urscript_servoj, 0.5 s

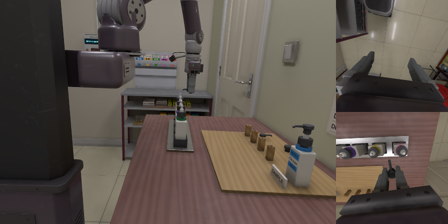R joints 38 48 -9 117 1 24 45, 368 -427 178, 1 0 -100, 99 10 1, 22. L joints 9 29 1 110 0 39 -8, 443 246 273, 0 0 -100, 0 100 0, 94. Torso joints 842. Base. Camera -554 -312 310, 97 -2 -25, -1 -100 4
servoj([0.6652, 0.8335, -0.1612, 2.0429, 0.0202, 0.4219, 0.7851]) # right
rq_move(195) # right
servoj([0.1488, 0.5017, 0.0238, 1.9274, -0.0012, 0.6886, -0.1479]) # left
rq_move(0) # left
set_torso([0.842])
set_base([0.000, 0.000, 0.0000])

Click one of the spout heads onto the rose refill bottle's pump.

servoj([0.5209, 0.7850, -0.1780, 2.0312, 0.0008, 0.4988, 1.0738]) # right
rq_move(254) # right
servoj([0.1491, 0.5010, 0.0237, 1.9280, 0.0003, 0.6889, -0.1493]) # left
set_base([0.000, 0.000, 0.0002])
